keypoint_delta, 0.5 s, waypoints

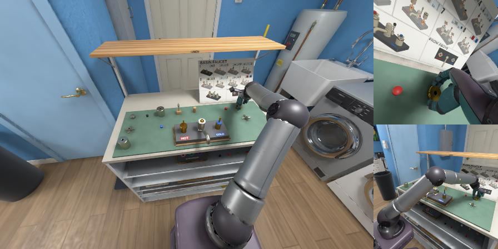R 373 555 719, 0 100 0, 29 0 96, 36, tips 15 20 125, 24 71 126, 7 72 126, -10 40 66, -22 39 60. Base. Head -7 46. Camera 580, 0 72 70, 100 0 0

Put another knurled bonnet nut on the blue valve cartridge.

R500485499505501519493501481t505545482i497476492m498477490r500500495l502501495 B500500500
